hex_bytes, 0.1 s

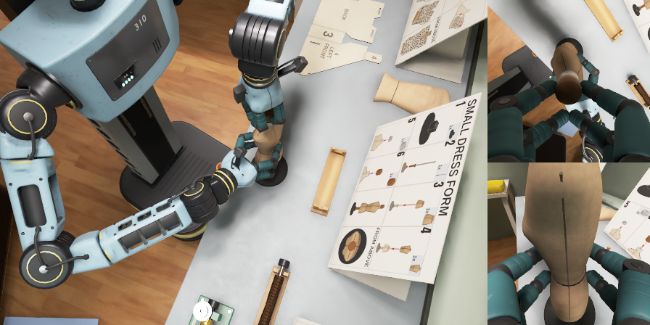R 11 810 382, 65 30 70, 73 0 -68, 36, tips 18 -28 131, 19 25 131, -19 28 131, -19 -28 131. L -2 658 379, 0 100 0, 45 0 -89, 22, tips 19 19 131, 19 -19 131, -19 -6 127, -19 7 127. Base. Camera 961, -5 92 39, 100 6 0

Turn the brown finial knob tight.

800800800800800800CED8008008008008008008008008008008008008067D47FC7FD800A82EFD800800800800800800800800800800800800800800800
